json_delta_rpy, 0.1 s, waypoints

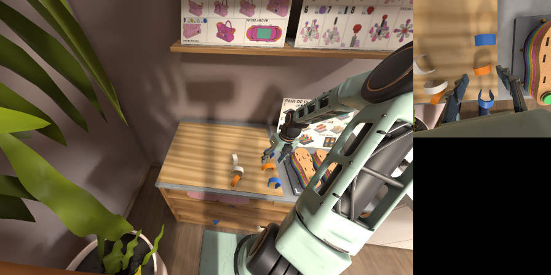R 471 -150 97, 3 0 -100, 18 -98 0, 78. Base. Camera -1 145 715, 69 8 -72, 12 -99 0

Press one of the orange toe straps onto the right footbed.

{"arm": {"position": {"x": 0.0, "y": 0.2, "z": -16.4}, "rotation": {"roll": 0.0, "pitch": 0.0, "yaw": -0.1}}, "base": {"forward": -0.3, "left": -0.2, "turn_left": 0.0}}
